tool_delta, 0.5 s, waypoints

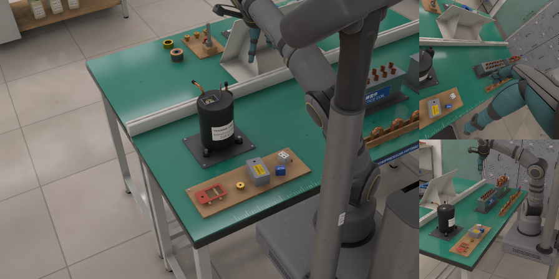R 86 637 1054, -6 100 -7, 60 9 80, 81, tips 13 -10 103, 20 89 104, 5 90 105. Base. Camera 1099, -5 66 75, 100 7 0

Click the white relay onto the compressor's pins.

R456570540533426396500t500500500i500500500m500500500 B500500500
